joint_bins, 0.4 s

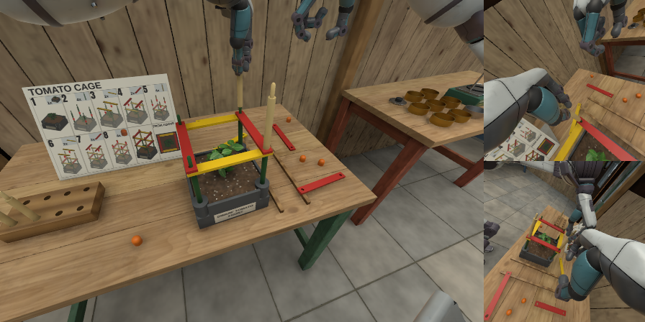R joints 118 77 -46 95 121 -100 -41, 602 -483 393, 0 0 -100, 34 94 0, 24, tips 24 28 133, 25 89 135, 9 55 92. L joints 140 6 -78 94 76 -76 50, 666 -302 352, 1 -4 -100, -75 66 -3, 3, tips 21 -45 153, 34 -66 155, 8 -71 154. Torso joints 280. Base. Head -32 43. Camera 248 -44 493, 62 -39 -68, -53 -85 0

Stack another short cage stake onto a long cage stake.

128 128 128 128 128 128 128 50 128 128 128 128 128 128 128 128 128 128 128 127 128 128 129 129 0 128 128 128 128 128 128 128 128 128 128 128 128 128 128 128
